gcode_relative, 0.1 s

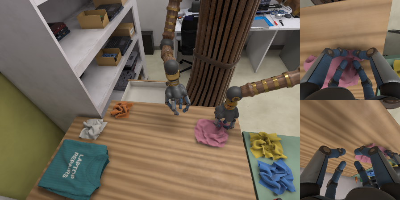R 545 167 929, 12 32 -94, -44 86 24, 46, tips 0 -33 179, 32 0 179, 0 33 179, -33 0 179. L 361 385 799, 0 0 -100, -97 26 0, 32, tips 0 25 179, 26 0 179, 0 -26 179, -26 0 178. Base. Camera 1010 542 1699, -38 -55 -74, -74 66 -11

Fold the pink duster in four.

T1 G91 G1 X0.0 Y0.0 Z0.0 A0.0 B0.0 C0.0 S45.8
T2 G91 G1 X0.0 Y0.0 Z0.0 A0.0 B0.0 C0.0 S22.0
T2 M100 (thumb) 0.0 -1.8 0.0
T2 M100 (index) -1.7 0.0 0.0
T2 M100 (middle) 0.0 1.7 0.1
T2 M100 (ring) 1.0 0.0 0.4
